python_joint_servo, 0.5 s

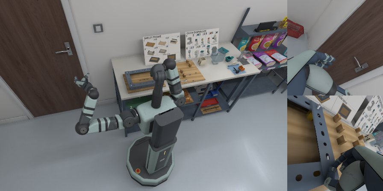R joints 159 -8 2 131 27 -11 57, 422 -296 884, -1 0 -100, 48 -88 -1, 3, tips 15 27 90, 15 48 92, 6 37 60, -8 34 53. L joints 159 83 79 125 85 21 61, 463 396 1181, 93 -38 -5, -34 -88 34, 81, tips 13 10 103, 18 -89 104, 3 -89 105, -11 -90 102. Torso joints 600. Base. Camera -537 438 2081, 55 -31 -77, -45 -89 4
right.servo_j([2.781, -0.134, 0.035, 2.289, 0.477, -0.189, 1.002])
right.gripper.move(0.003)
right.move_thumb(0.015, 0.027, 0.090)
right.move_index(0.015, 0.048, 0.092)
right.move_middle(0.006, 0.037, 0.060)
right.move_ring(-0.008, 0.034, 0.053)
left.servo_j([2.768, 1.443, 1.384, 2.179, 1.479, 0.362, 1.064])
left.gripper.move(0.081)
left.move_thumb(0.013, 0.010, 0.103)
left.move_index(0.018, -0.089, 0.104)
left.move_middle(0.003, -0.089, 0.105)
left.move_ring(-0.011, -0.090, 0.102)
torso.move(0.600)
base.move(0.000, 0.000, 0.000)

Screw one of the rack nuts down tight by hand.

right.gripper.move(0.008)
right.move_thumb(0.008, 0.025, 0.090)
right.move_index(0.022, 0.052, 0.092)
